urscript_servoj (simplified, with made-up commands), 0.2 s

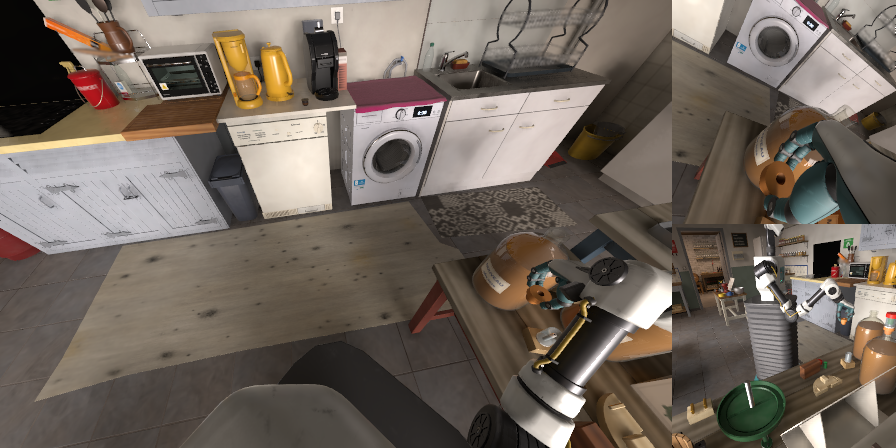R joints 30 -2 108 16 -101 -22, 533 -168 258, 1 0 -100, 87 50 1, 34, tips 15 19 124, 24 69 125, 6 68 125, -10 43 56, -22 42 51. Torso joints 327. Base. Camera 78 48 764, 50 43 -75, 63 -78 -3
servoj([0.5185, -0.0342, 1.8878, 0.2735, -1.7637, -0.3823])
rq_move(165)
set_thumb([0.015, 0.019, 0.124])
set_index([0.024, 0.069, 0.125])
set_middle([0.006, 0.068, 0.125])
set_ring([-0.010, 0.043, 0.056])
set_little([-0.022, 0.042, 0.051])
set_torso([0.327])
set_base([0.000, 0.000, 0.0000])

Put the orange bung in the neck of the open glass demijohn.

servoj([0.6640, -0.0516, 1.8258, 0.2156, -1.8295, -0.3070])
rq_move(204)
set_thumb([0.016, 0.035, 0.122])
set_index([0.023, 0.063, 0.124])
set_middle([0.006, 0.061, 0.123])
set_little([-0.021, 0.042, 0.051])
set_base([0.000, 0.000, 0.0002])
